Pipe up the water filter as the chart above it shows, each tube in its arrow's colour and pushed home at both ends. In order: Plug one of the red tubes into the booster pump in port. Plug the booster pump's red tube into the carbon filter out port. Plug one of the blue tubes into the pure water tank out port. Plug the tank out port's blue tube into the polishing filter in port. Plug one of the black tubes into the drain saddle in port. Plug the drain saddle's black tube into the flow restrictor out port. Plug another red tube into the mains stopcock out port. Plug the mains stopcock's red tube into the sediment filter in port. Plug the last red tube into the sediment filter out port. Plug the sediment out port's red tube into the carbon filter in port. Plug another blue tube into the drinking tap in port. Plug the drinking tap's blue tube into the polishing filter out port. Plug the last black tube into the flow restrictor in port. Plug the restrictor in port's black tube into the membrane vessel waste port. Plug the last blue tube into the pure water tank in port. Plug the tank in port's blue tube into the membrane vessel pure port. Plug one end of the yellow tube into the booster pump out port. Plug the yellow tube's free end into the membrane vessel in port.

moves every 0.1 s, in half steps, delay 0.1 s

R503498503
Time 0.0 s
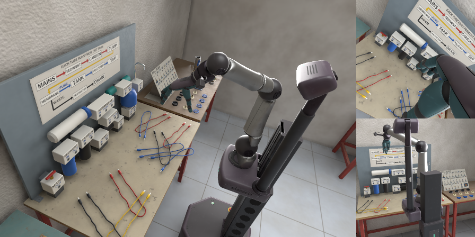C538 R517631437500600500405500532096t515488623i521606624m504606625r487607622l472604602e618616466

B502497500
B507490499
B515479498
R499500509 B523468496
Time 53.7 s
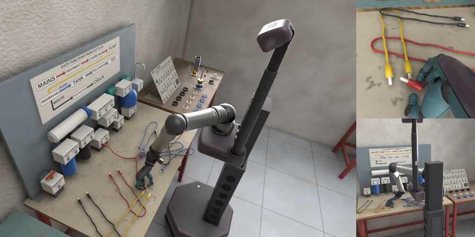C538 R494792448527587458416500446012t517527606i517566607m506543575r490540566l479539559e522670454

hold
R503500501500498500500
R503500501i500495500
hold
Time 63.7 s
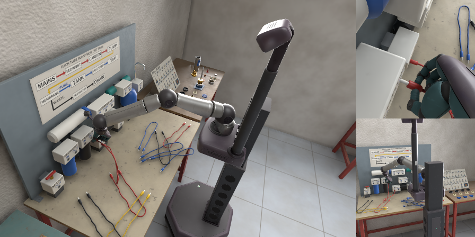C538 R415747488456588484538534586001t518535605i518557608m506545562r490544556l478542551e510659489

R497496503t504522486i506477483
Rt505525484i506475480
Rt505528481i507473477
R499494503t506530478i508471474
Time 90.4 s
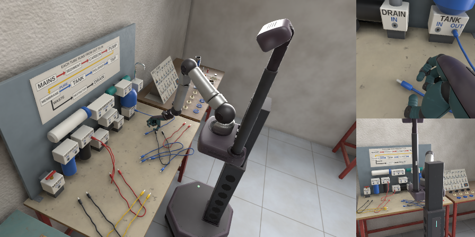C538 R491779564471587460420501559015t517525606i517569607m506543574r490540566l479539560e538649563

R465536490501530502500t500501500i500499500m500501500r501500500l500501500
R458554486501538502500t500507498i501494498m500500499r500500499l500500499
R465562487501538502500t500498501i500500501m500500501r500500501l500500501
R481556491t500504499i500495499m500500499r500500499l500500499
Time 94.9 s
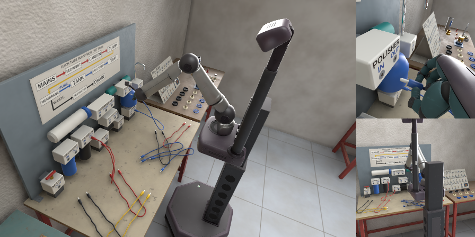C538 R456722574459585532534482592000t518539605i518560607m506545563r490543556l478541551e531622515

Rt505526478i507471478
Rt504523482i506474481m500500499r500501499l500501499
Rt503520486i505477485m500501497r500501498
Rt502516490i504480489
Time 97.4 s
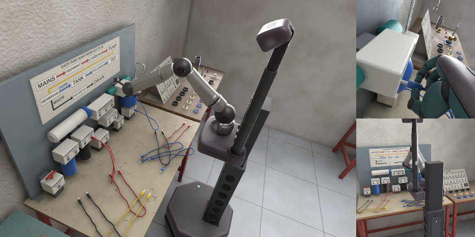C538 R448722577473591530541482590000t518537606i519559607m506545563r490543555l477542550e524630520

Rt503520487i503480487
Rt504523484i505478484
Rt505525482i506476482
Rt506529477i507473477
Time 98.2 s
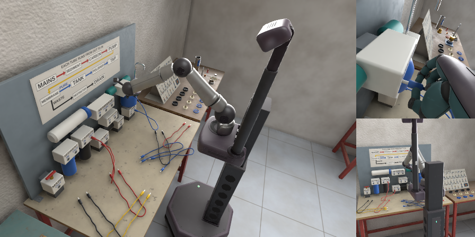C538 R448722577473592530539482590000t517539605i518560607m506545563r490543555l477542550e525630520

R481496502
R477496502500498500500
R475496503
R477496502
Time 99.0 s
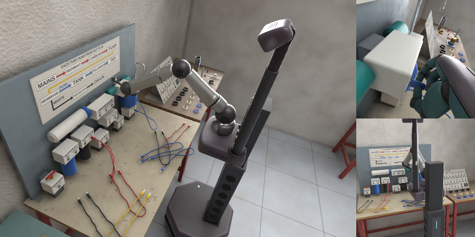C538 R445722578473592530539482590000t515541603i518563606m506545563r490543555l477542550e522633521

Rt509526479
hold
hold
R492496502t507522483i506471481
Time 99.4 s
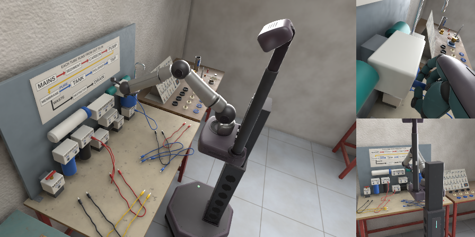C538 R444722578473592530539482590000t514542603i518563607m506545563r490543555l477542550e522634522

R496498502500500500500t503510494i502486494
R501498502t500499500i500499500
R504500498501500502500t500497500i500502500
R515498495505502511500i500503500
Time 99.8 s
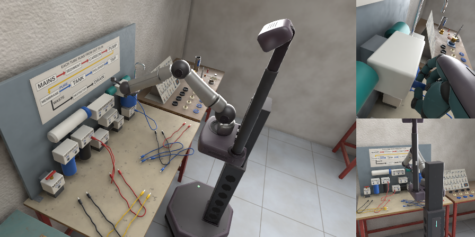C538 R444722578473591530539482590000t513540604i518564607m506545563r490543555l477542550e522633522

R532498492507504521500t501498500
R549494491507504521500
R555494490
R543496493i500499500
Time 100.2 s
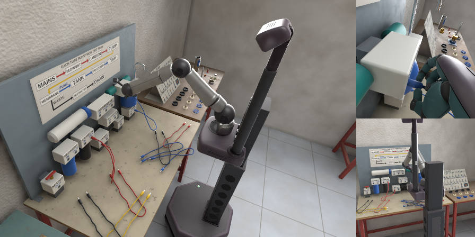C538 R447722577465588533542483589003t514537604i518566607m506545563r490543555l477542550e525629519

Rt501495501i500497500m500499505r500499502l500500501
Rt502494502m500499506r500498506l501498505
Rt503495502m500500506r500498504l501499504
Rt502497502m500500506r500498507l501498506
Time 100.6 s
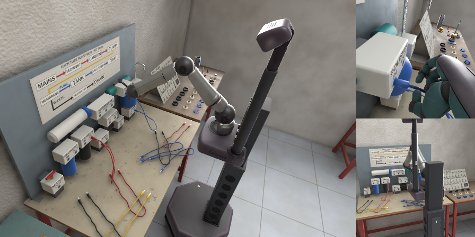C538 R451722577464587534543483589006t515533605i518563607m506544568r490542559l478540553e527627518

Rm500499505l501500503
Rt501499501i500500501m500500502r500499505l500500503
Rm500500502l501500502
R503498503e497502493
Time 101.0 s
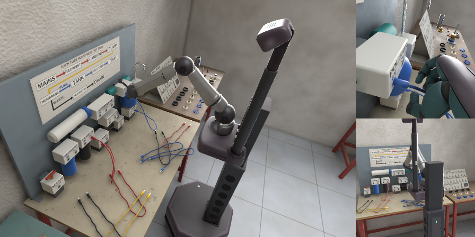C538 R451722577464587534543483589007t517531606i518563608m507544572r490540565l478540558e527627518

hold
Rl500500501
hold
hold
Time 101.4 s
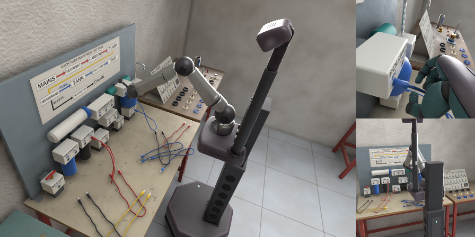C538 R451722577464587534543483589008t518531607i518563608m507544574r490540566l478539559e527627517

Rt500505500i501495500
hold
R503498501500498500500i501494500
Ri500494500
Rt500501500i500495500
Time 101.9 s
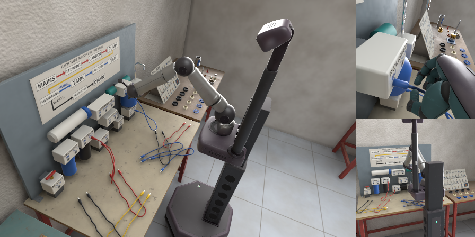C538 R451722577464587534542483589001t518535607i519558608m507544574r490540566l478539559e527627517

R503498501500498500500t500501500i500494500
R501498502500500500500t500502500i501494499
R499498503500502500500t500504499i501494498
R493498503i501498498
R486498504t500501499i501498498
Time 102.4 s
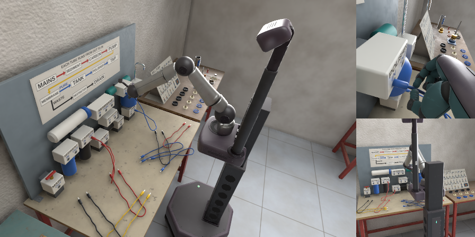C538 R451721577464587534542483589000t518536607i519553609m507544574r490540566l478539559e527627517

R482498504t501514491i503486490m500500499r500500499l501500499
R480498505t504525482i505475480m500500497r500500497l501500497
R478496504t507532473i508470470
R476496505m500500497r500500497
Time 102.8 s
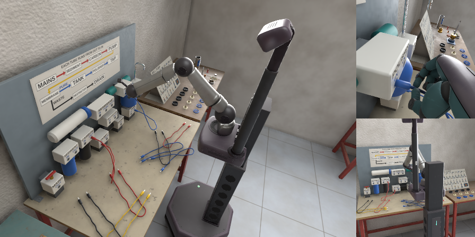C538 R450722577465587534543483589000t517538606i519553608m507544572r490540564l479539558e525628518

R476496505i508471472m500500497r500500497l501500498
Rt507529475m500500497l501501498
Rm500500497r500500497l500500498
Rt507527476m500500497r500501497l500500498
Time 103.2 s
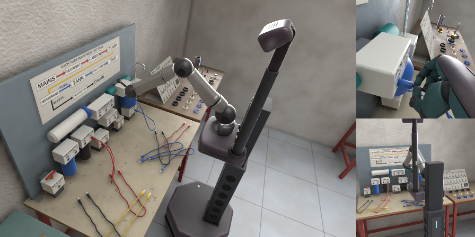C538 R449722577465587534543483589000t516541605i519556607m507544568r490540561l479540555e525629518

Rm500500497l500500498
Rm500500497r500501497l500501498
Ri508468473
R493496503t505520484i506475482m500500501r500500501l501500500
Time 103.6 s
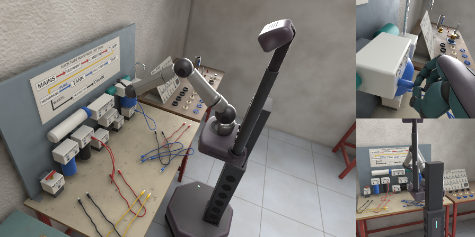C538 R449722577465587534543483589000t516542605i519556607m507544564r490541557l478541552e525629518

R503496501500500500500t503504496i502493495m500499506l500500503
R510490498t501488502i499509500m499501507r500500505l500499504
R512478492t501485503i498513501m499500507r500500504l500499503
R525448482t501483504i497514501m500500505l501498503
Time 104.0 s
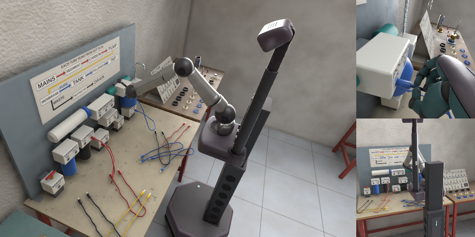C538 R450721577464587534543483589005t517533606i519562607m506544571r490540562l478540556e526627517

R545420468500502500500t500492501i499507501m500500502r500500502l501499503
R567400440497504503500t500499499i500501500m500500501r500500502l500500502
R585398412495508504500r500500502
R597420385494510505500r500500502l500500501
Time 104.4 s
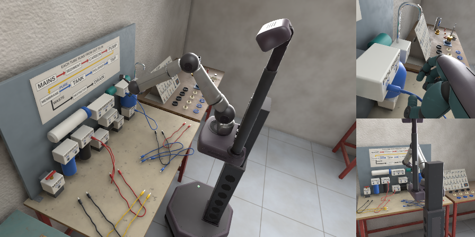C538 R457708569464587534544484588015t517525607i517568607m506544574r490540564l478539558e536617514

R605444365494514505500r500500502
R606474354492514506500
R606498347492516506500
R605522346490516507500e549472453
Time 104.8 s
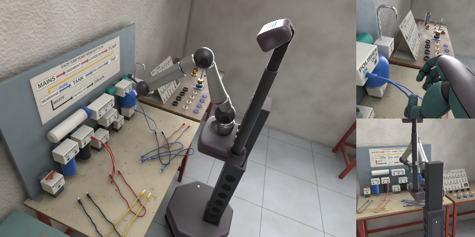C538 R473702548463587533551489585014t517526606i517568607m506544574r490540566l479539559e549607507

R601540347490516507500
R598560349490514507500
R592580356492514506500
R583602369492514506500
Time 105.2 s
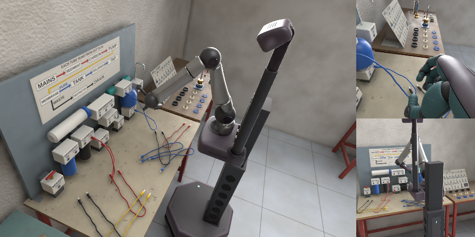C538 R487709525462587532557495582014t517526606i517568607m506544574r490540566l479539559e553605500

R572620385494514505500
R555618415494510505500
R537604446495508504500
R522572472
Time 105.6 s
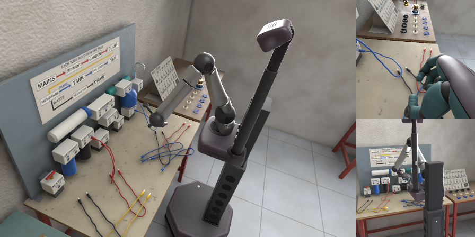C538 R496726510461586532562499578014t517526606i517568607m506544574r490540566l479539559e544611493

hold
hold
hold
hold
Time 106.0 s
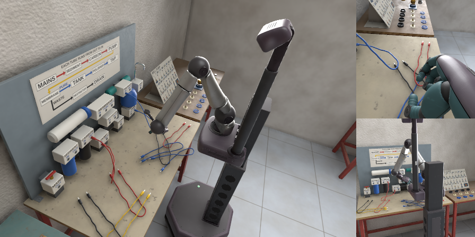C538 R497732509461586532563500578014t517526606i517568607m506544574r490540566l479539559e540614492

hold
B500502500
B500508500
B500519500
B501530501
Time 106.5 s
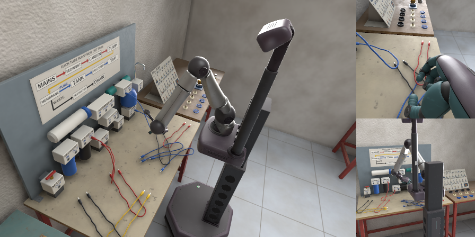C538 R496732506461587532563500578014t517526606i517568607m506544574r490540566l479539559e539614489

B501540501
B501549501
B501556501
B501561501
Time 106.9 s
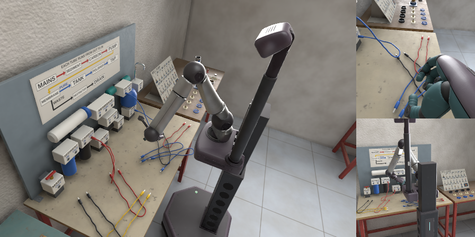C538 R489732488461587532563500578014t517526606i517568607m506544574r490540566l479539559e532614471

B501564502
B501566501
B501567502
B501565501
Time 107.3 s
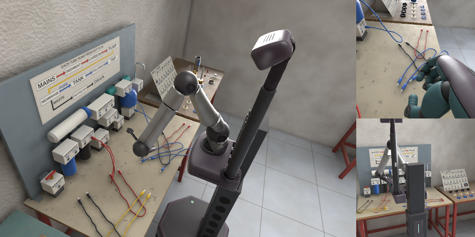C538 R479732462461586532563500578014t517526606i517568607m506544574r490540566l479539559e522614446

B501561501
B502556501
B501549501
B501541501
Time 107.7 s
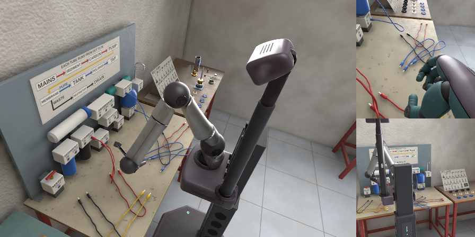C538 R470732440461586531562500578014t517526606i517568607m506544574r490540566l479539559e514614424

B500531501
B501520501
B500509500
hold
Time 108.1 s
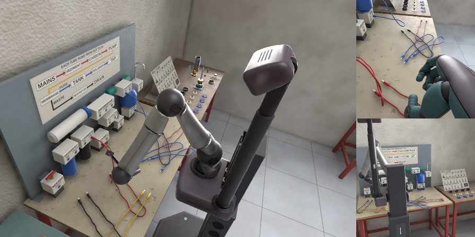C538 R466732431461586531562500578014t517526606i517568607m506544574r490540566l479539559e510614415

hold
hold
hold
hold
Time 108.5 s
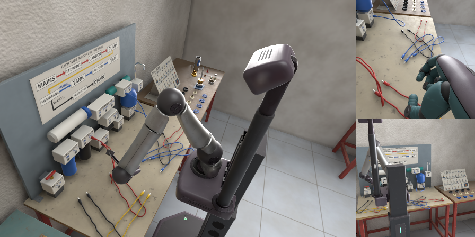C538 R467732432461586531562500578014t517526606i517568607m506544574r490540566l479539559e510614415

hold
hold
R480506494500498500500
R453516488500496500500
R418546478500494500500
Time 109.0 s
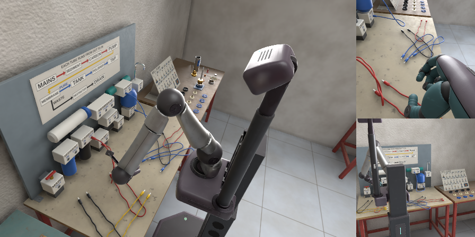C538 R465732431461586531562500579014t517526606i517568607m506544574r490540566l479539559e509615415

R393574471500492500500
R379600469500490500500
R375614466500490500500
R378624467498490501500
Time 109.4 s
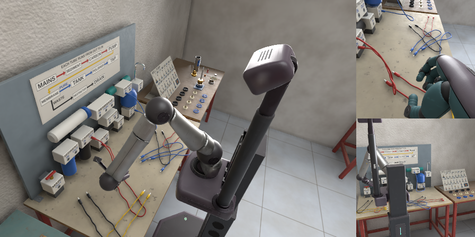C538 R449743427460587530559499581014t517526606i517568607m506544574r490540566l479539559e496629411

R383630469499490503500
R388636471499490503500e428654467
R398638473499490503500e440658468
R420624479500490500500
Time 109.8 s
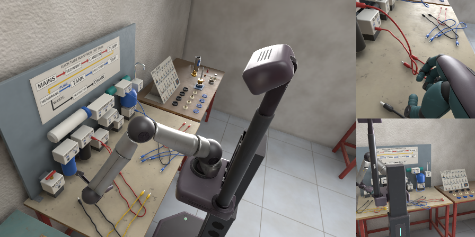C538 R431763422459587528555500583014t517526606i517568607m506544574r490540566l479539559e484651407

R448602486
R473566493
hold
R497512499499498503500
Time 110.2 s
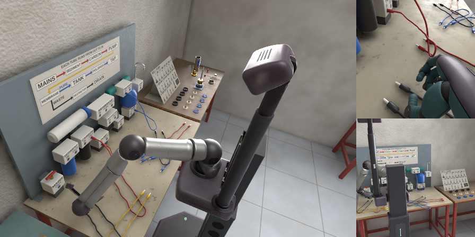C538 R422778419458587527552499585014t517526606i517568607m506544574r490540566l479539559e480666405

hold
hold
hold
R498518525500498500500
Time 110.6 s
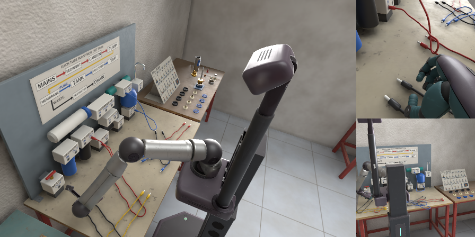C538 R422779419457587526552500586014t517526606i517568607m506544574r490540566l479539559e480666405

R495536548500496500500
R493554558
R493560549498496501500
R498554529
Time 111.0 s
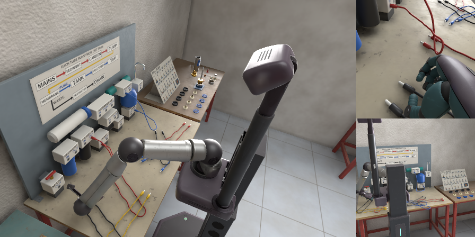C538 R421784425457587525551500586014t517526606i517568607m506544574r490540566l479539559e478671407

R500544515
R503534507
R503524503
R503516501
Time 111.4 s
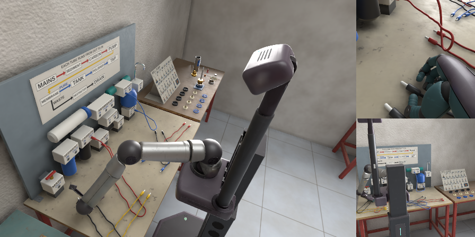C538 R421791428457587525550500587014t517526606i517568607m506544574r490540566l479539559e477676408

hold
hold
Rt499499500i499500500
hold
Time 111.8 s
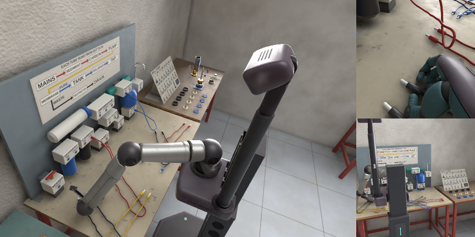C538 R421792428456587525550500587015t517526606i517568607m506544574r490540566l479539559e477676408

Ri499501501
R503502501t500504501i500496501
R503502501500498500500
R503500501
Rt500503500i501495500
R502502499500498500500i501495500
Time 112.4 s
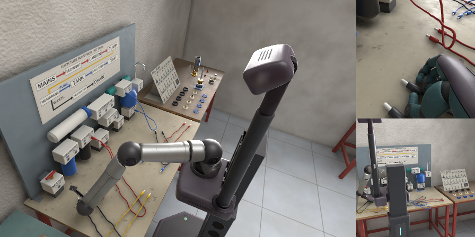C538 R421792428456587524549500587010t518529607i517565608m506544574r490540566l479539559e477676408

Rt500502500i501495500
R503500501500498500500t499497500i500495500
Ri500495500
R504500500500498500500i500495500
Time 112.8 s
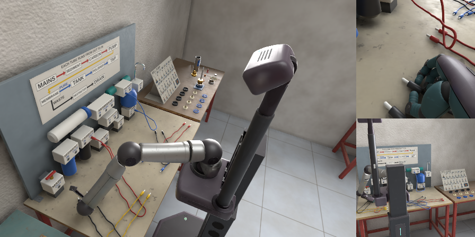C538 R420792428456587524548500588006t518530606i518559608m506544574r490540566l479539559e477676408

Ri501495500
R504500498500498500500i501495500
Rt500507498i501495497r500500499
R503500501500498500500t502521491i503484488m500500498r500500497l500501498
